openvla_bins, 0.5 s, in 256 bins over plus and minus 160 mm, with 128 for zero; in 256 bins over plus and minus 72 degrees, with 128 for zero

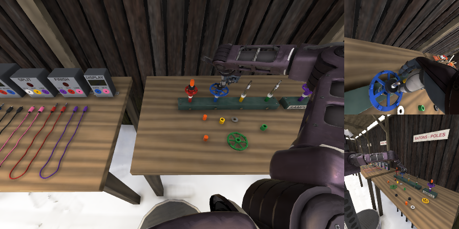R 239 -137 633, 2 61 79, 77 -52 38, 19, tips 7 34 100, 19 66 105, 5 66 105, -9 34 55, -19 33 49. Base. Camera 557, -1 -62 -79

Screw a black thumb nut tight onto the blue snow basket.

121 129 127 126 81 67 206 129 134 129 128 128 128 128 128 128 128 128 128 128 127 130 128 129 128
